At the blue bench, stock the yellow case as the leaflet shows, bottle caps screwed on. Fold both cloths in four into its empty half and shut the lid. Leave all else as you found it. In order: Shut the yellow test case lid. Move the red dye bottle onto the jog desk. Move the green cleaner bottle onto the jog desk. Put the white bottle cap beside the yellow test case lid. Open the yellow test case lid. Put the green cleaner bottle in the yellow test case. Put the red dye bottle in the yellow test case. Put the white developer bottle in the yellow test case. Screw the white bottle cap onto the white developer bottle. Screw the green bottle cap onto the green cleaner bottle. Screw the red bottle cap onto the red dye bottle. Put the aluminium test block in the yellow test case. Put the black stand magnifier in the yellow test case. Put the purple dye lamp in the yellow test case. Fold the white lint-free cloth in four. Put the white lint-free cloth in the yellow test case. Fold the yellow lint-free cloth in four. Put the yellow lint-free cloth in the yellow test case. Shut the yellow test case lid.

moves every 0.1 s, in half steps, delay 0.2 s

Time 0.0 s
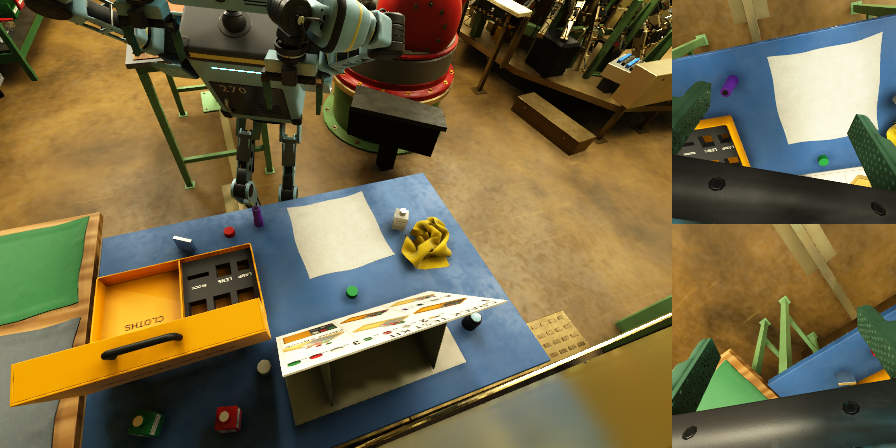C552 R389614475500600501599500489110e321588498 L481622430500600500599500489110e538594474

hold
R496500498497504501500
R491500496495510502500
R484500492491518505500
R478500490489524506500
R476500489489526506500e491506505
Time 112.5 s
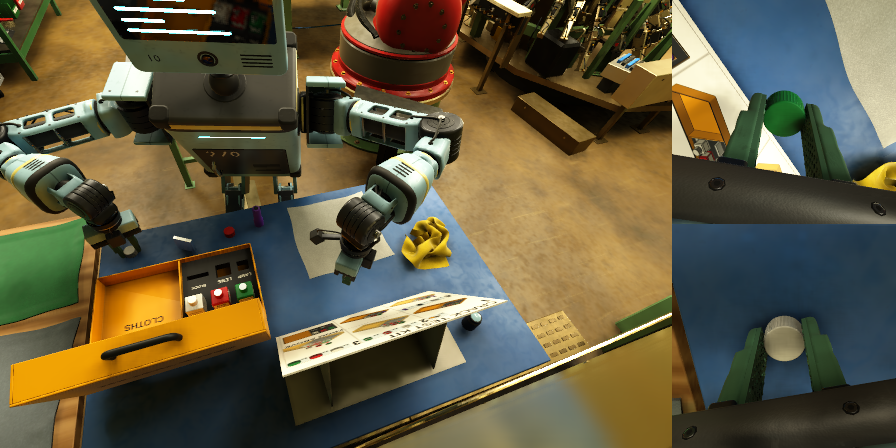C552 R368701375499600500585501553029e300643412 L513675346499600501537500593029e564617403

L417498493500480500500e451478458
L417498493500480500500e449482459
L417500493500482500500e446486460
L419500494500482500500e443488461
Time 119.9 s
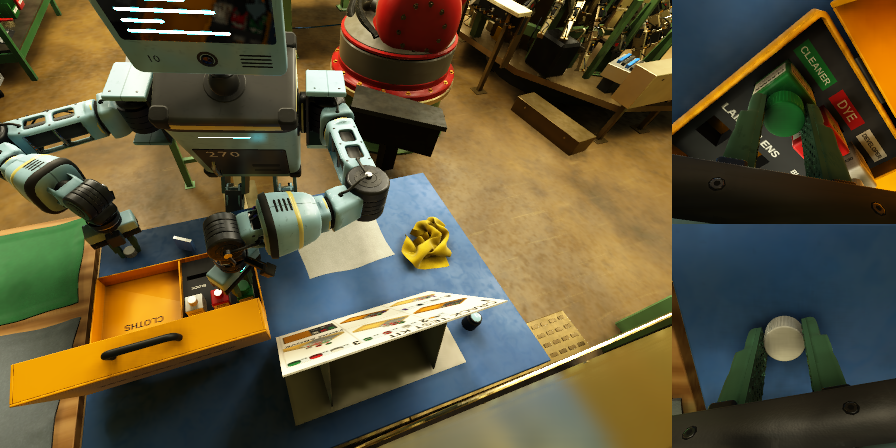C552 R368701375499600500585501553029e300643412 L453685341499600500433500425029e522633373

L503504499500552500500
L503504499500552500500
L502502501501552498500
L500502500499552497500
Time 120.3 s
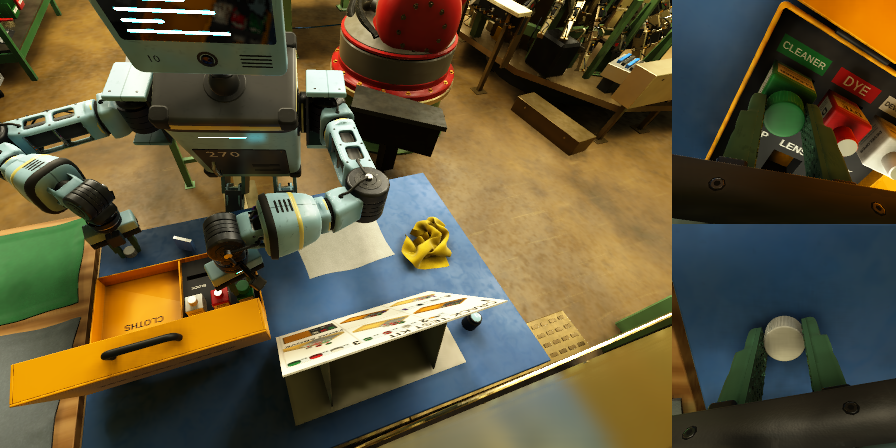C552 R368701375499600500585501553029e300643412 L453685341499600500410499457029e523634373

L500504500501552498500
L501504498500552500500
L503504499500552500500
L500502500500552500500
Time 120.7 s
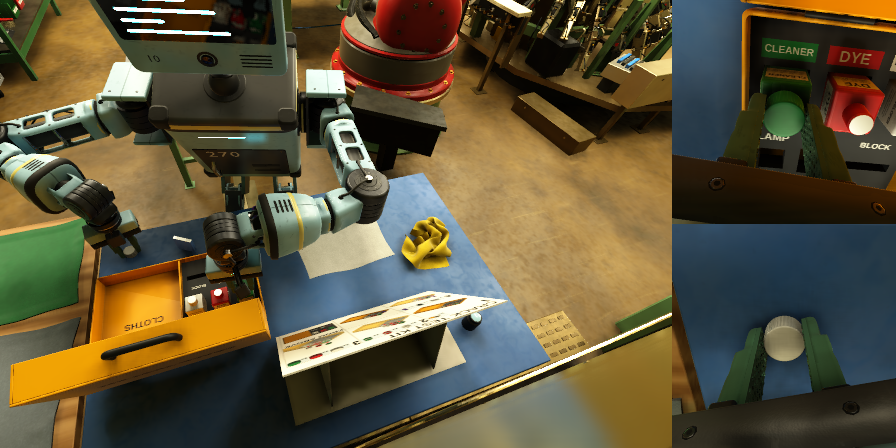C552 R368701375499600500585501553029e300643412 L453686341500600501400500491029e522635373

L500502500501552498500
L500504500501552498500
L500504500500552500500
L500502500500552500500
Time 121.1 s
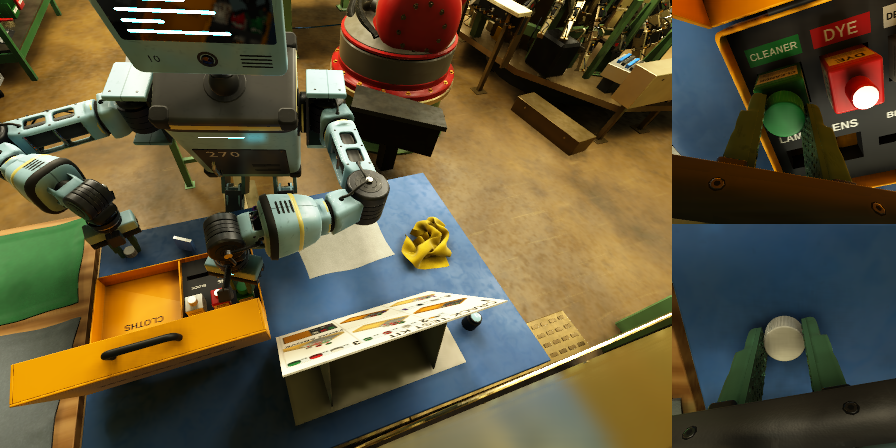C552 R368701375499600500585501553029e300643412 L453686341500600501405500531029e522636373

L500502500500552500500
L500502500500550500500
L500504500500542500500
L500504500500524500500
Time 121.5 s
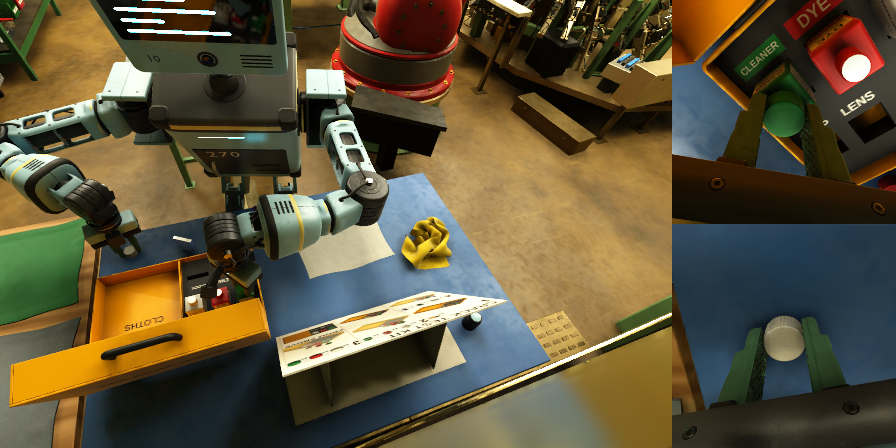C552 R368701375499600500585501553029e300643412 L453686341500600500427500568029e522637373

hold
hold
L500500500500500500500
hold
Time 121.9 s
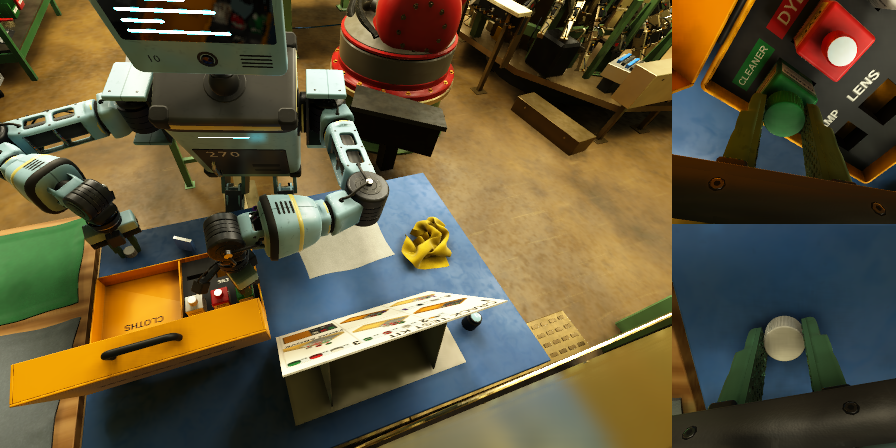C552 R368701375499600500585501553029e300643412 L453686341500600500435500576029e522637373

hold
hold
hold
L500500500500500500511
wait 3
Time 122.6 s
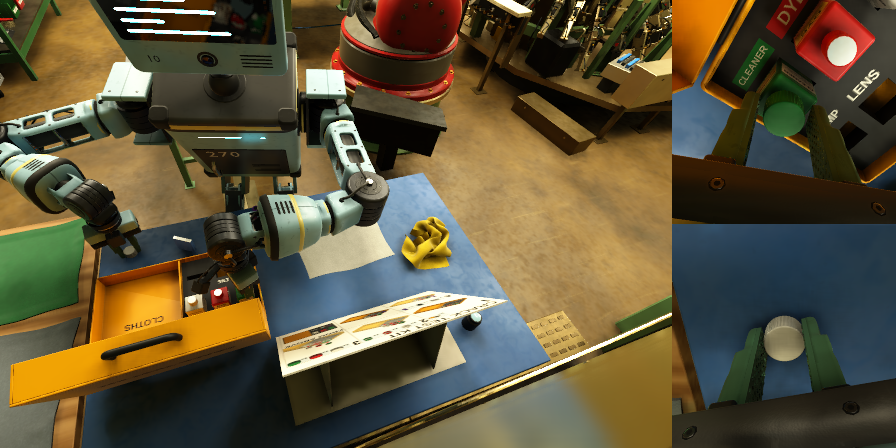C552 R368701375499600500585501553029e300643412 L453686341500600500435500576040e522637373

L500500500500476500500
L500500500500434500500
L500502500500406500500
L500500500499398497500e500498500
L500500500499396497500
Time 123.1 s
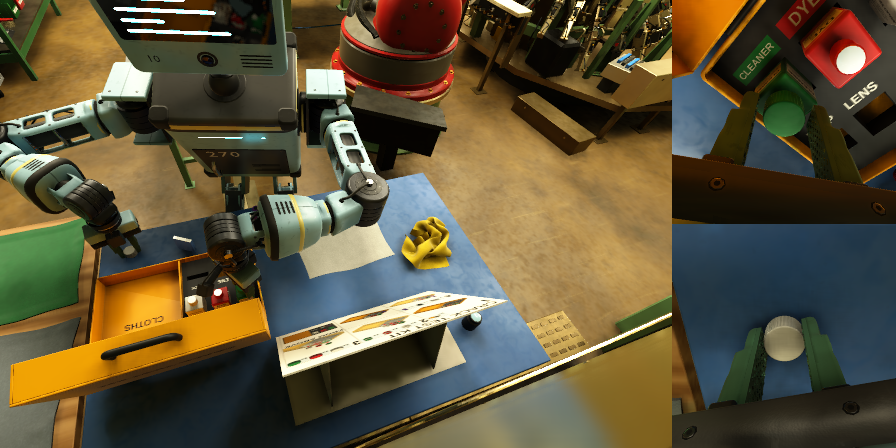C552 R368701375499600500585501553029e300643412 L453686341499600501410499543040e522638373

L498500499500396500500
L500500500500396500500e500500500
L500500500498398499500
L500500500498398499500
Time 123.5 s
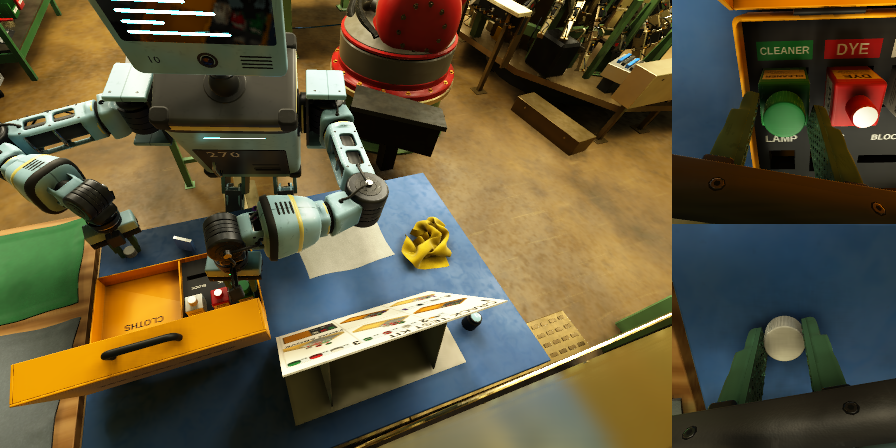C552 R368701375499600500585501553029e300643412 L453686341500600501406500466040e522638373

L500500500500396500500e500498500
L500500500500396500500
L500500500500398500500
L500502500500398500500e500498500
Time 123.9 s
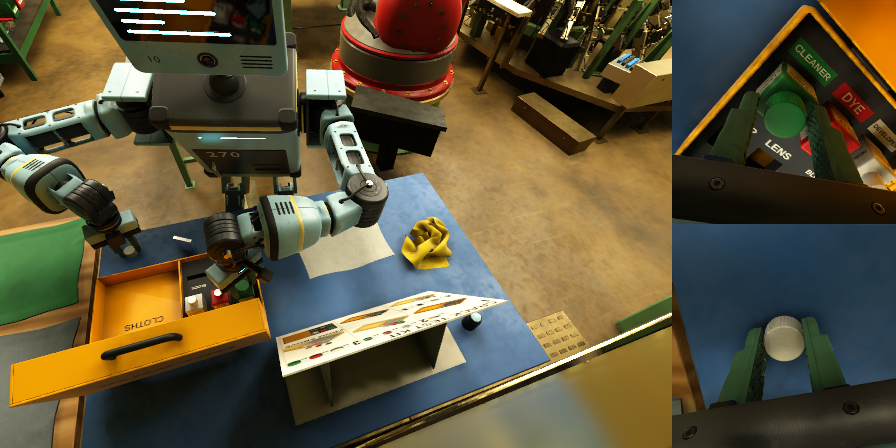C552 R368701375499600500585501553029e300643412 L453686341500600500458500409040e522637373

L500500500498396499500
L500498500498396499500
L500500500500398500500
L500500500500398500500e500496500
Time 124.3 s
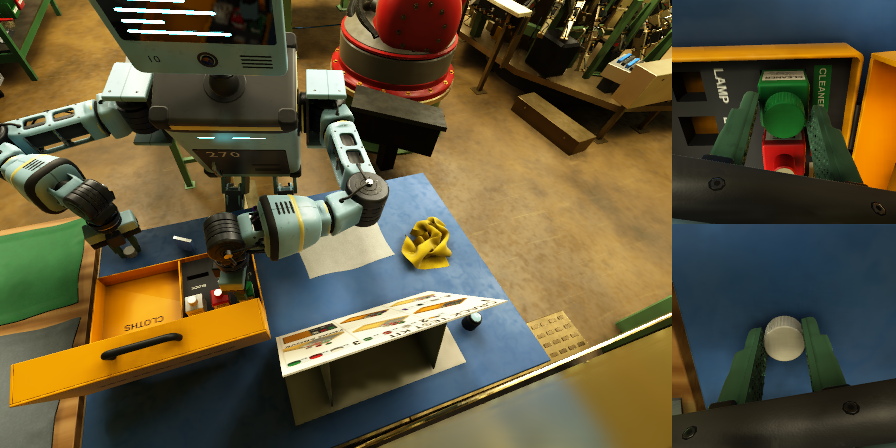C552 R368701375499600500585501553029e300643412 L453686341500600500535500406040e522638373

L500500500500398500500
L500500500500398500500
L500502500500396500500
L500500500500396500500e500498500
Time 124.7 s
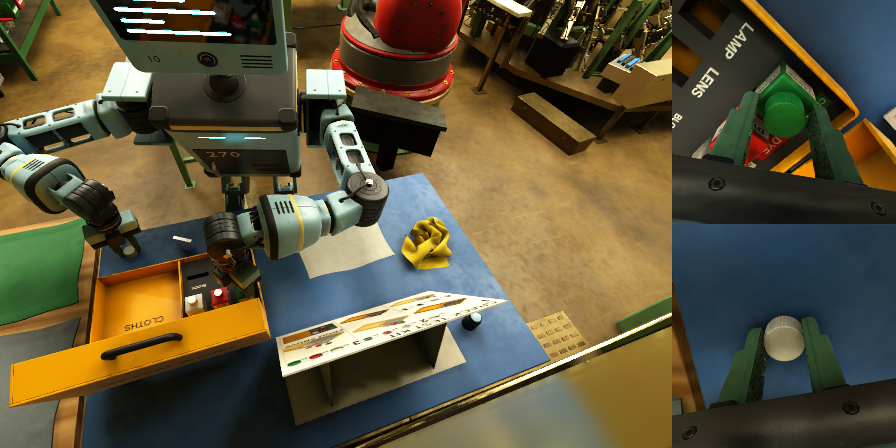C552 R368701375499600500585501553029e300643412 L453686341500600500590500457040e522638373

L500500500500398500500
L500498500498398499500
L500500500500396500500
L500500500500396500500e500498500
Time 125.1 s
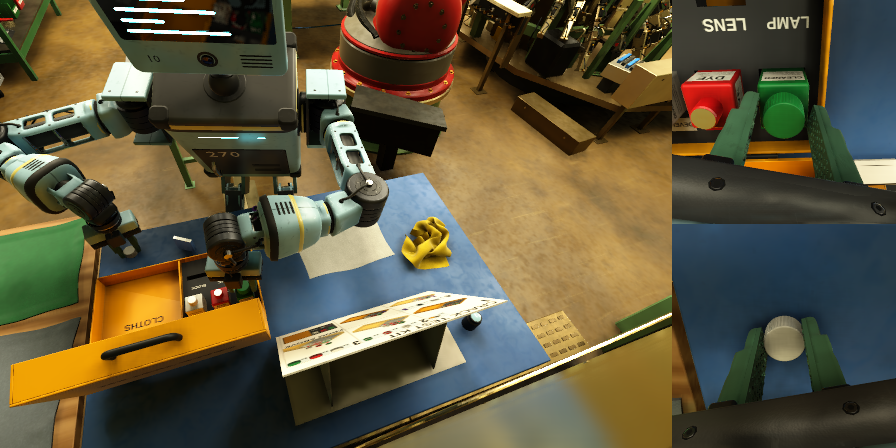C552 R368701375499600500585501553029e300643412 L453686341500600500597500525040e522638373

L500500500500398500500
L500500500498398499500
L500500500498396499500e500498500
L500500500500420500500
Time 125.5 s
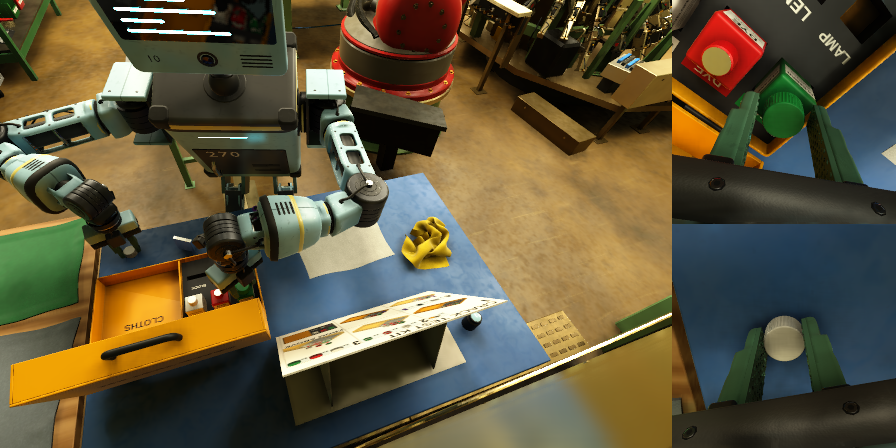C552 R368701375499600500585501553029e300643412 L453686341500600500551500586040e522638373

L500500500500462500500
hold
hold
L500500500500502500460
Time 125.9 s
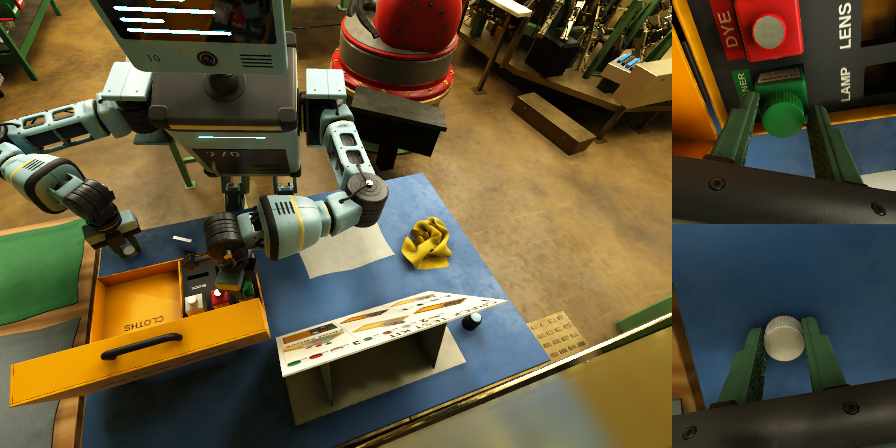C552 R368701375499600500585501553029e300643412 L453686341500600500507500600040e522638373

hold
hold
hold
hold
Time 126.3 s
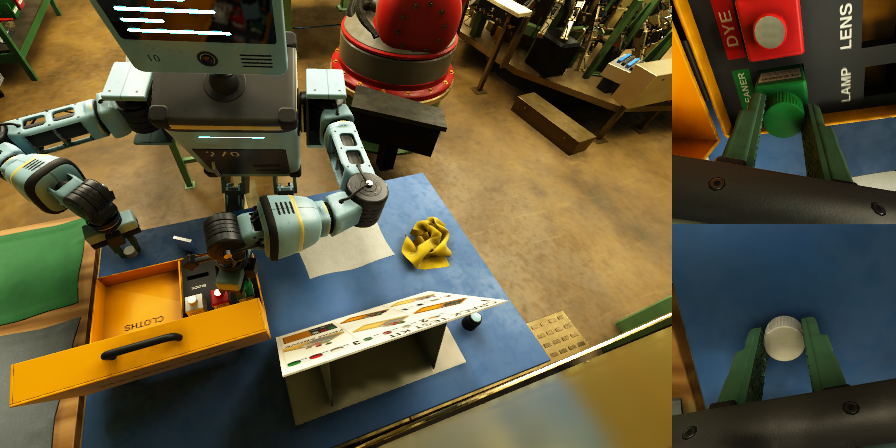C552 R368701375499600500585501553029e300643412 L453686341500600500507500600029e522638373

hold
L500500500500508500500
L500502500500524500500
L500504500500542500500
L500506500500556500500
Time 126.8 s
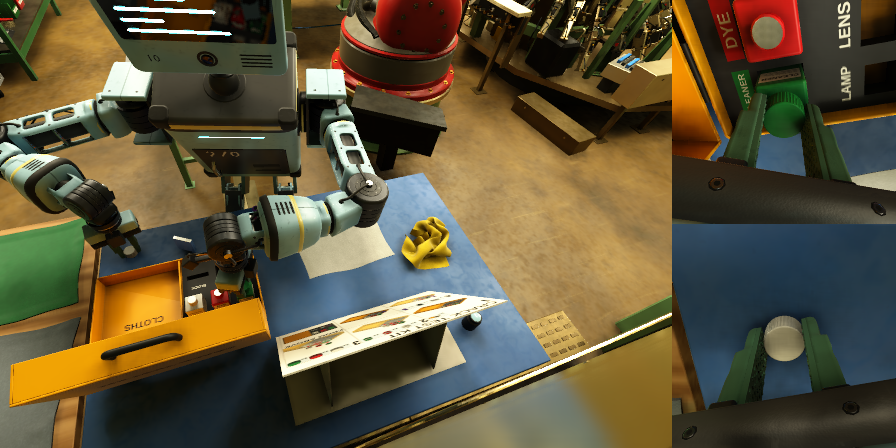C552 R368701375499600500585501553029e300643412 L453686341500600500516500599028e522638373

L500506500500564500500
L500504500502566501500
L500504500502566501500
L500504500500566500500
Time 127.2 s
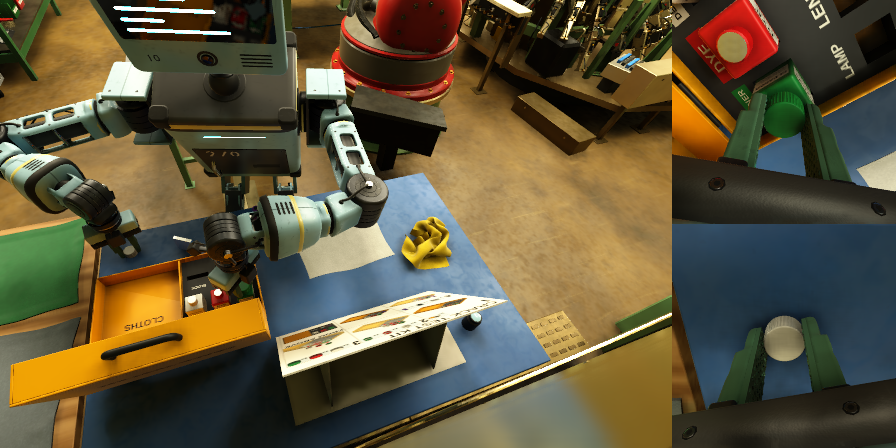C552 R368701375499600500585500553029e300643412 L453686341500600500563500578028e522639373

L500504500500566500500
L500504500500566500500
L500506500502566501500
L500504500502566501500
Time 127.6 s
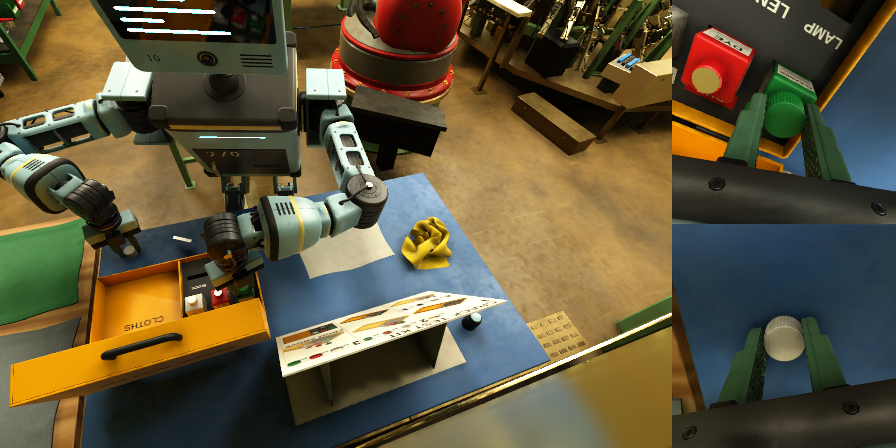C552 R368701375499600500585501553029e300643412 L453686341500600500592500538028e522639373

L499504502500566500500
L499504502500566500500
L500504500502566501500
L500504500503566499500
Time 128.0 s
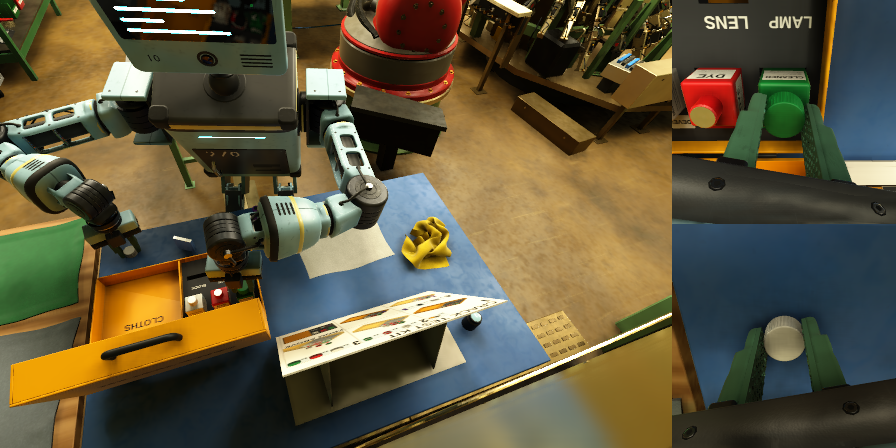C552 R368701375499600500585501553029e300643412 L453686341500600500599500489028e522640373

L500504500503566499500
L502504501502566501500
L502504501500566500500
L501504503501566498500
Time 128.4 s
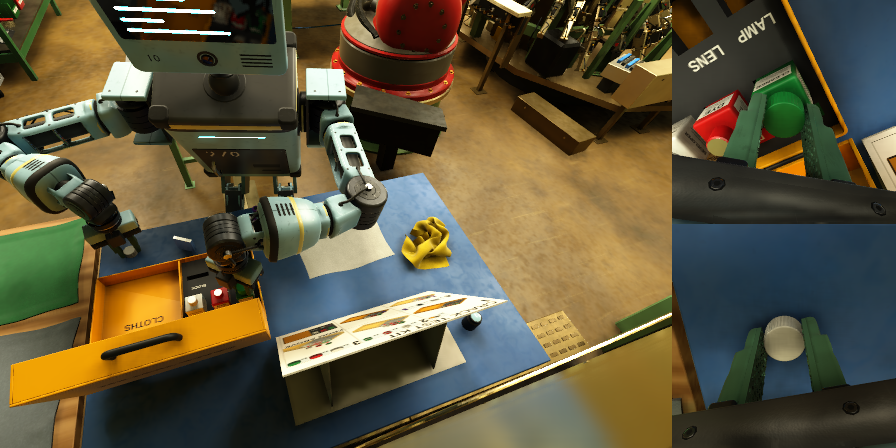C552 R368701375499600500585500553029e300643412 L453686340499600500582501443028e522640373

L499504502501566498500
L502506501503566499500
L502504501503566499500
L502504501503566499500
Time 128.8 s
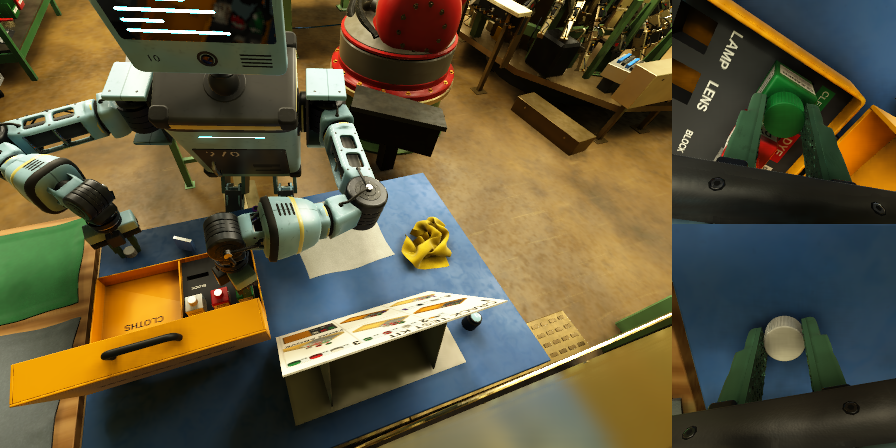C552 R368701375499600500585501553029e300643412 L453686340500600500550500414028e522641373

L502506501501566498500
L502506501501566498500
L502504501503566499500
L502504501503564499500
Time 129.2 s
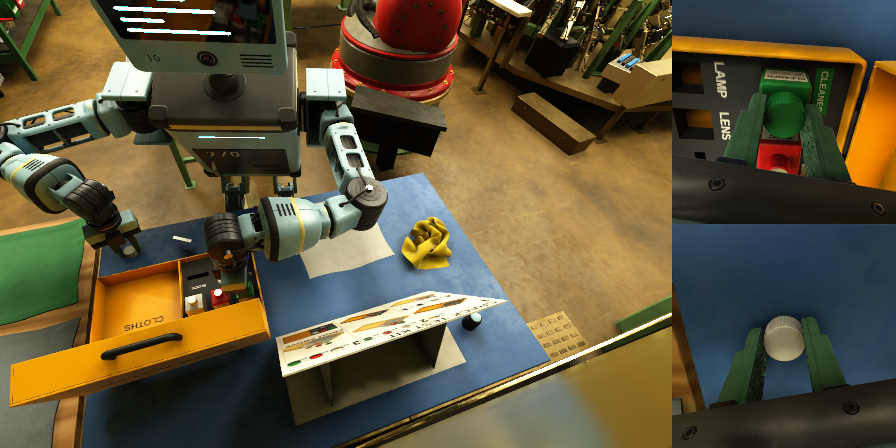C552 R368701375499600500585501553029e300643412 L453686341499600500496500400028e522641373

L502504501501564498500
L502506501501566498500
L502504501501566498500
L502504501501566498500
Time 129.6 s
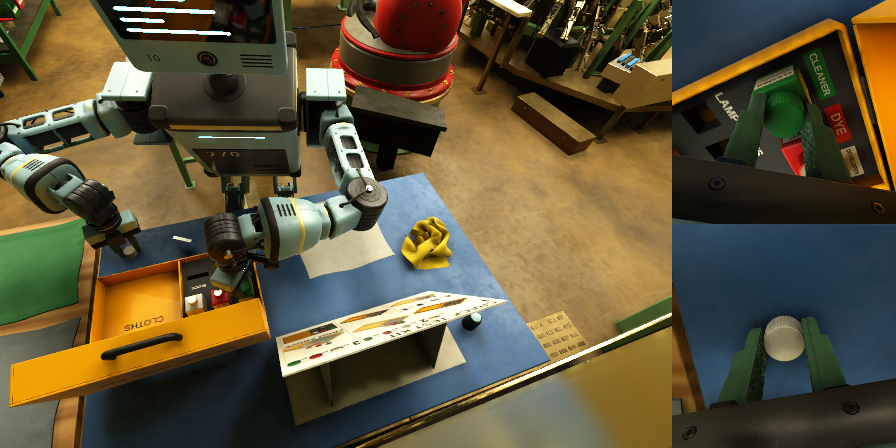C552 R368701375499600500585501553029e300643412 L453686341499600500455500411028e522642373

L502504501501566498500
L502504501501568498500
L500500500500486500500
hold
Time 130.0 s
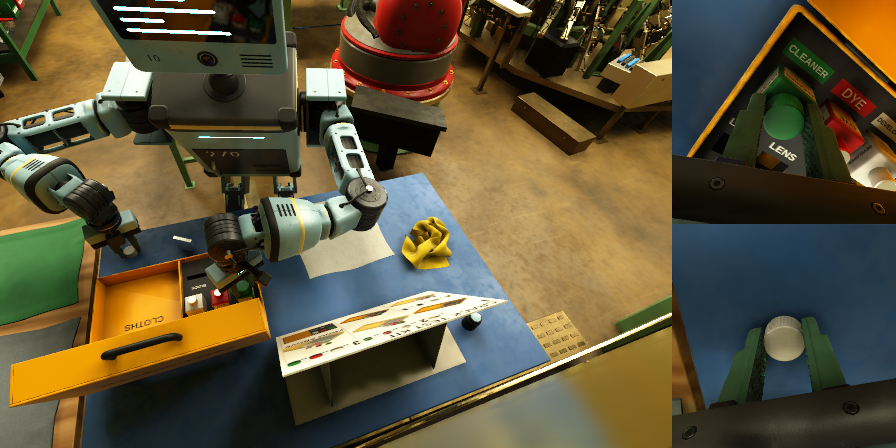C552 R368701375499600500585500553029e300643412 L453686340500600499419500441029e522642373

L500500500
L500500500500500500500
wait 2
L500502500500504500500
L500504500500508500500
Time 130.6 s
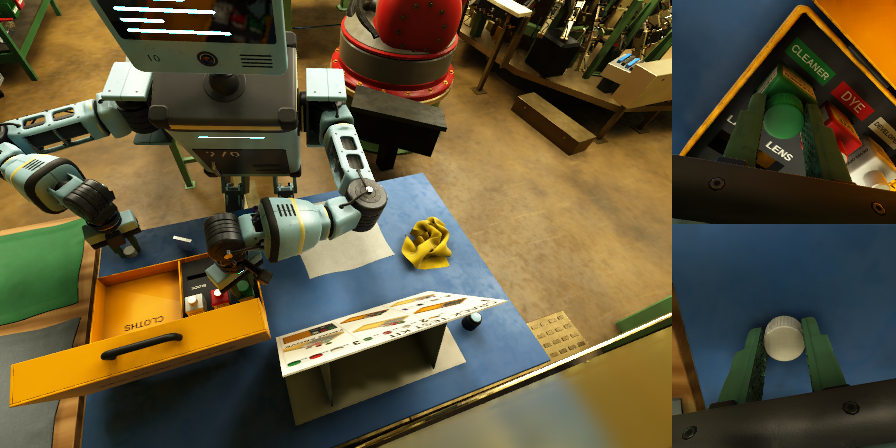C552 R368701375499600500585501553029e300643412 L453686340500600499430499428029e522642373

L500506500500510500500
L500506500500512500500
L500504500500514500500
L500504500500514500500
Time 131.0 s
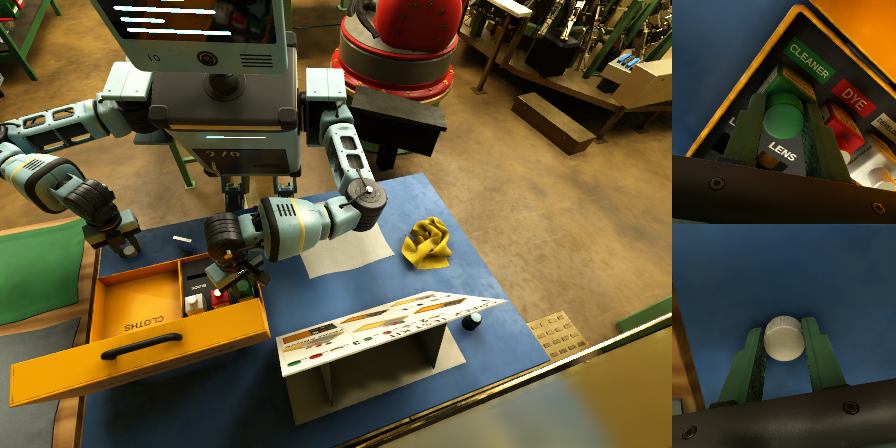C552 R368701375499600500585501553029e300643412 L453686340500600499426499433029e522642373

L500504500502514501500
L500504500502514501500
L500504500500514500500
L500504500500514500500
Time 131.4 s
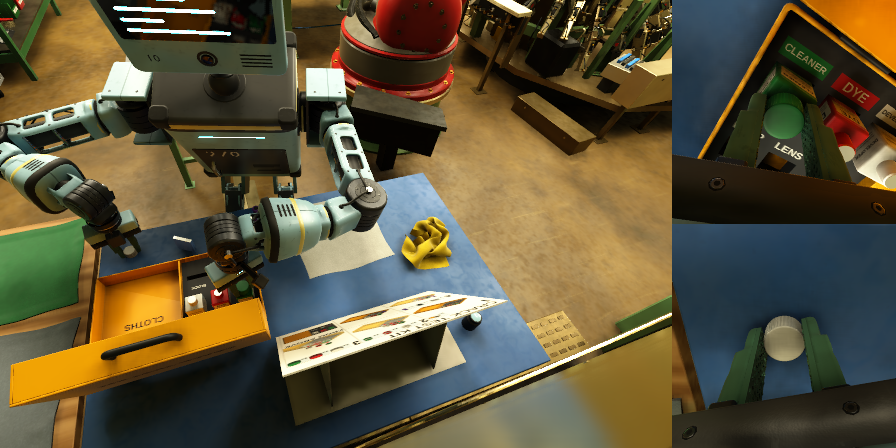C552 R368701375499600500585501553029e300643412 L453686340500600500419499442029e522642373

L500504500500514500500
L500504500500516500500
L500504500500518500500
L500504500500516500500
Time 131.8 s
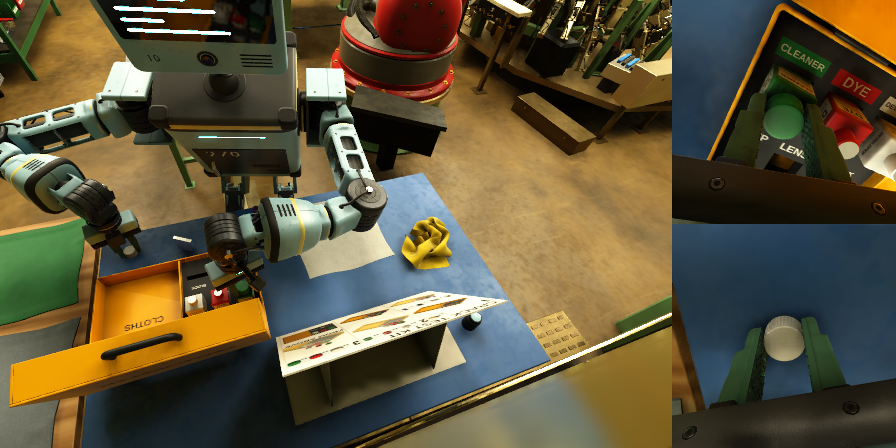C552 R368701375499600500585501553029e300643412 L453686340500600499414499449029e522642373

L499504502500512500500
L499504502500510500500
L499504502502510501500
L499504502502510501500
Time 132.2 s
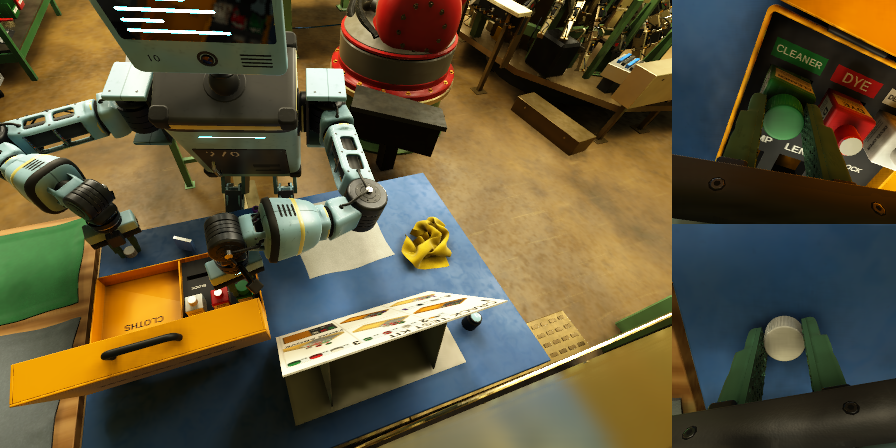C552 R368701375499600500585501553029e300643412 L453686340499600499411499454029e522642373

L499504502500508500500
L499504502500508500500
L499504502500514500500
L500504500500516500500
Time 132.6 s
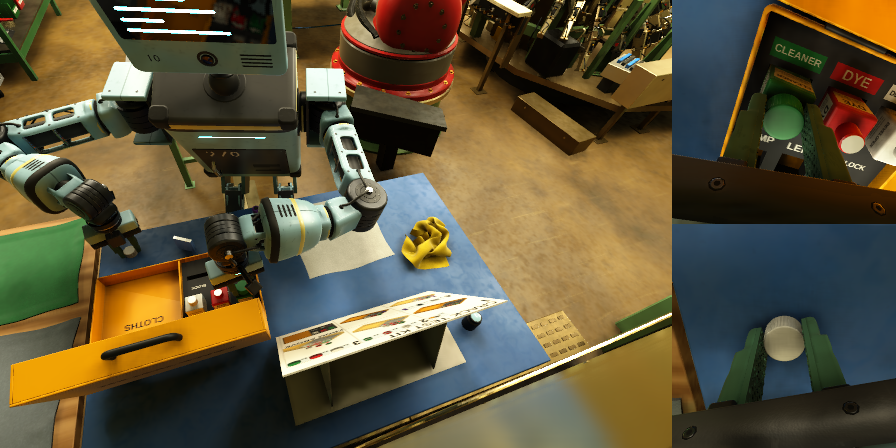C552 R368701375499600500585501553029e300643412 L453686340499600500409499458029e522643373

L500504500500518500500
L500504500500518500500
L499504502500514500500
L499506502500510500500
